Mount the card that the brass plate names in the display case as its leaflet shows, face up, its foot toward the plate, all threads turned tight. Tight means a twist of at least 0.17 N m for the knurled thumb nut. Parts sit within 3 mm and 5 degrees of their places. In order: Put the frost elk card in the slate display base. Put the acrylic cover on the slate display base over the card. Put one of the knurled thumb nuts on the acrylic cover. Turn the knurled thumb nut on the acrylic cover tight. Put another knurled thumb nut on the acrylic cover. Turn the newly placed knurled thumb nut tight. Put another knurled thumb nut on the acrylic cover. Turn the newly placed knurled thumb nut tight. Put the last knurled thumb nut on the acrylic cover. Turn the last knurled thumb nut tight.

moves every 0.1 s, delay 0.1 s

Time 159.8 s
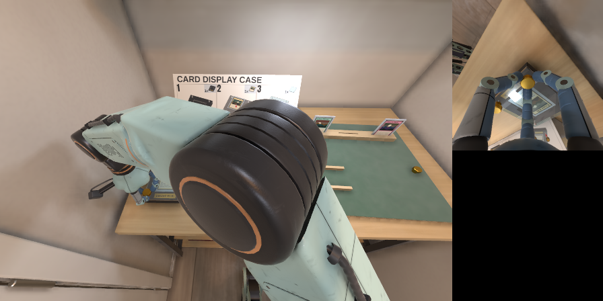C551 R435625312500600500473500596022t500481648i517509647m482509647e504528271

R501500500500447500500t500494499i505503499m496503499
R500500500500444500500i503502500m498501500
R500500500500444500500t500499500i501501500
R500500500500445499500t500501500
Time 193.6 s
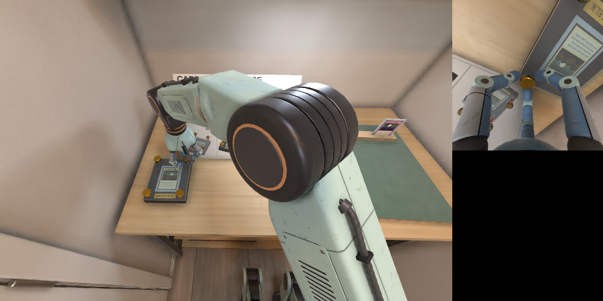C551 R462625344500600501400500495030t500477646i520511646m480512646e515531283

R500500500500445499500
R499500500499445500500
R500500500499445500500
R500500500500445500500
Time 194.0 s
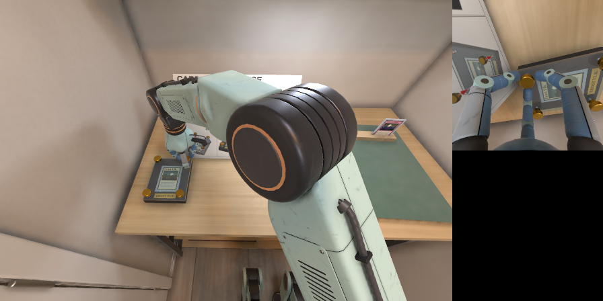C551 R462624344500600500437500422030t500477646i520511646m480512646e515531283

R500500500500445500500
R500500500500444500500
R500500500500445500500
R500500500500449500500
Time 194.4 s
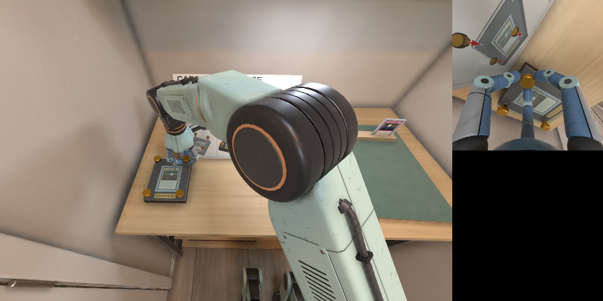C551 R462625344500600501516501401030t500477646i520511646m480512646e515531283

R500500500500468500500
hold
R500500500500499500500
hold
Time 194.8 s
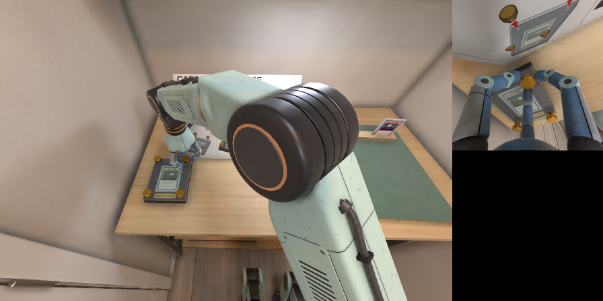C551 R462625344500600501552501415030t500477646i520511646m480512646e515531283

Rt500505500i495498500m504497500
R500500500500502500500t500502500i499500500m501499500
R500500500500507500500t500503499i494497498m505497498
R500500500500525500500t500504500i500499500m504498500
R500500500500544500500t500503501i501500501m503498501
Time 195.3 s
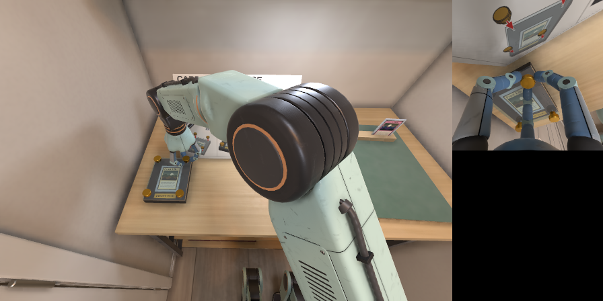C551 R462625344500600501543501410023t500480646i517510646m483510645e515531283

R500500500500553500500t500499501i499500500m499500501
R500500500500555500500t500502498i493497497m503497497
R500500500500555500500t500506496i489494495m508495495
R500500500500556500500t500509495i489494494m510494494
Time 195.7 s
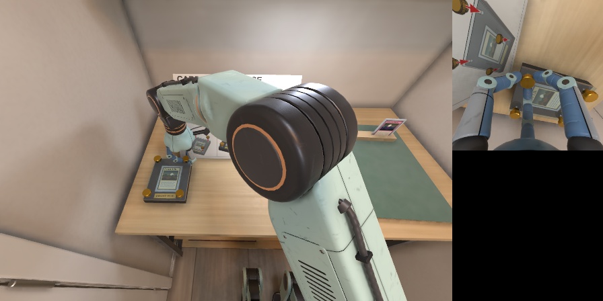C551 R462624345500600501466500406022t500481646i517509646m484509646e515531283

R500500500500555500500i489495495
R500500499501555500500t500507497
R500499499501555500500
R500499499500555500500m509494495
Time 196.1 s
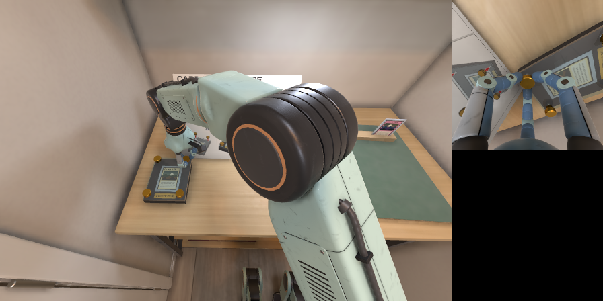C551 R462625344500600501407500463020t500481645i516508646m485509645e515531283

R500500500500555500500
R500500500500555500500
R500499499500555501500
R500499499501556500500
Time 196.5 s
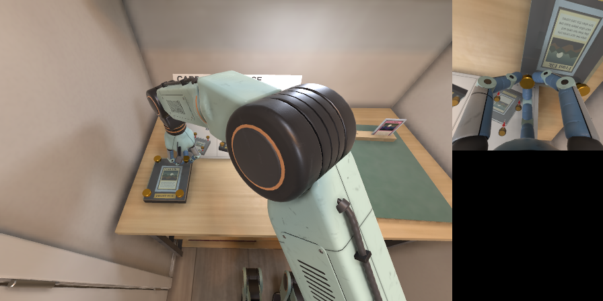C551 R462625345500600500410500544020t500481645i516508645m484508645e515531283

R500500499501556500500i491496496
R500500499500555500500
R500499499500554500500
R499500499500555500500
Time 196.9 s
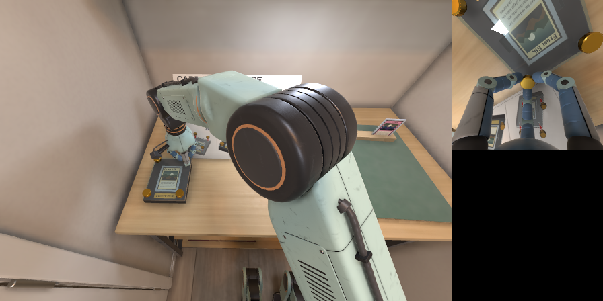C551 R462625344500600500474500597020t500482645i516509646m484509645e515531283

R499500499501555500500
R500499500501556500500
R500500499501555501500
R499500499501556501500
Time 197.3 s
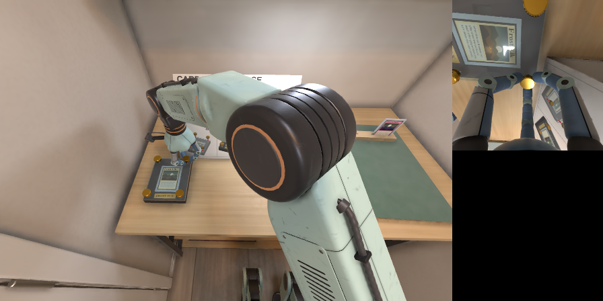C551 R462625345500600501555499584020t500482645i516509646m484509645e515531283

R499499500500555500500
R499500500500554500500
R499500500500555500500
R500499500500556500500
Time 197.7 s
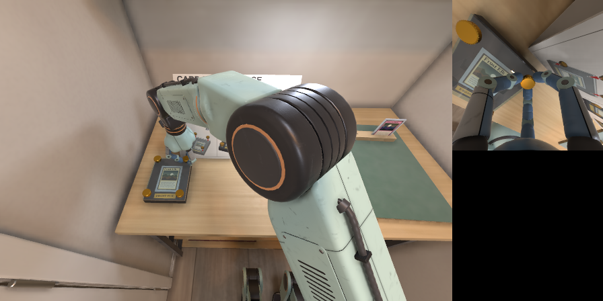C551 R462625344500600500599500516020t500482645i516509646m485509645e515531283

R500500500501556500500
R499500499501550500500
R499500499500531500500
R500500500500511500500
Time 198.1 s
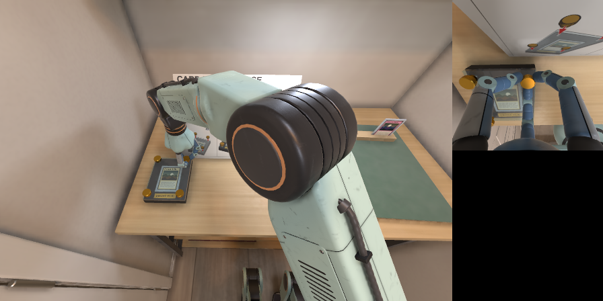C551 R462625344500600501582500442020t500482645i516509646m485509645e515531283

R500500500500502500500
Rt500505498i492497497m508494496
Rt500504499i494498498m506495497
Rt500503499i495498499m504496498
R499500500500498500500t500501499i498499499m502499499
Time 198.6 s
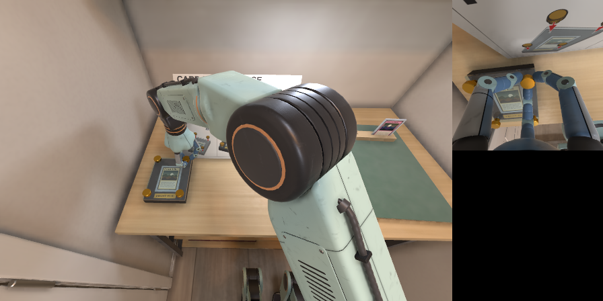C551 R462625344500600500579500439020t500482646i516509646m485509645e515531283

R500500500500493500500t500499500i501500500m499501500
R500500500500474500500t500498500i502501500m498501500
R500500500500455500500
R500500500499447500500
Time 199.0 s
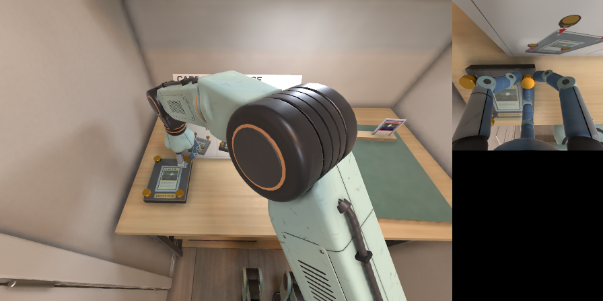C551 R462625344500600501589500455024t500480646i518510646m483510646e515531283

R500500500499446500500
R500500500500445500500t500499500i501501500m499501500
R500500500500444500500t500498501m498501501
R500500500499445500500
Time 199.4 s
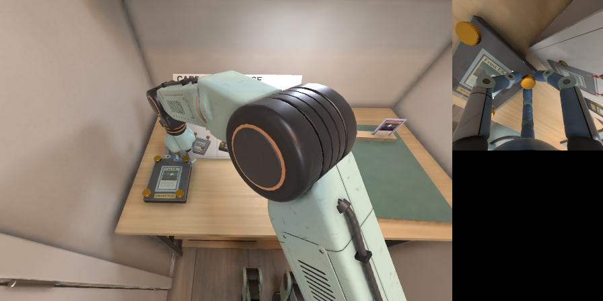C551 R462625344500600501594500534026t500479646i519510647m482510646e515531283

R500500500499445500500i501501500m498501501
R500500500500445500500t500499500
R500499500500445500500
R500499500499445500500
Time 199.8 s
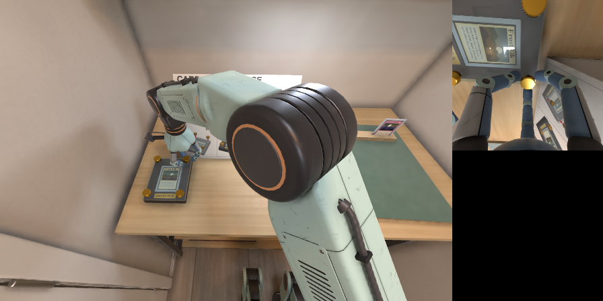C551 R462625344500600501537499593029t500478647i520511647m481511646e515531283

R500500500499444500500
R500501500500444500500
R500500500500445500500
R500499500500446500500
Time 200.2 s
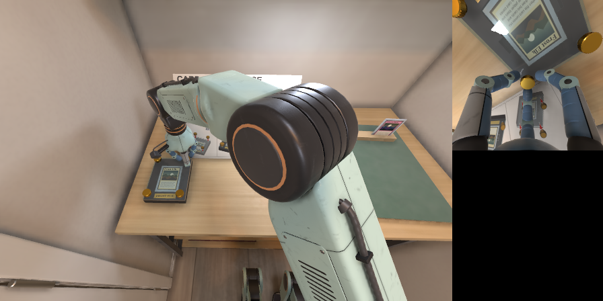C551 R462625344500600501454499589030t500477646i520512647m480512647e515531283

R500500500500445499500
R500500500500445499500
R499500500499444500500
R500500500499445500500
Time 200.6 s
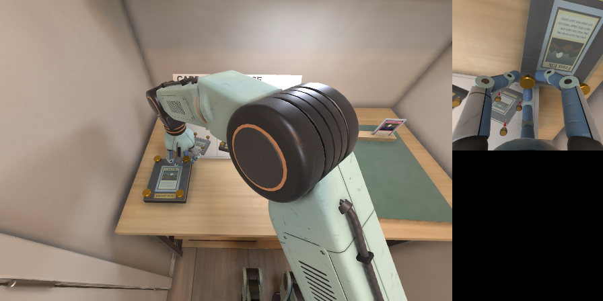C551 R462625344500600501403500526030t500477646i520512647m480512647e515531283

R500500500500445500500
R500500500500445500500
R500500500500446499500
R500500500500445499500
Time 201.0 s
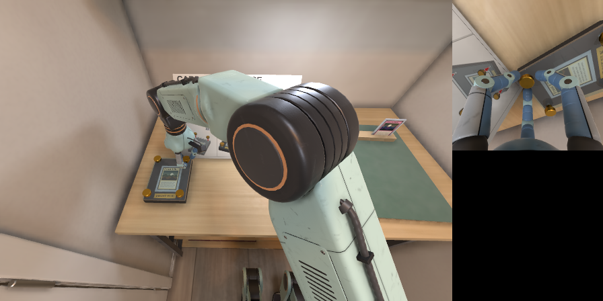C551 R462624344499600501416500445030t500477646i520512647m480512647e515531283

R500500500499445500500
R500500500499445500500
R500500500500445500500
R500500500500445500500
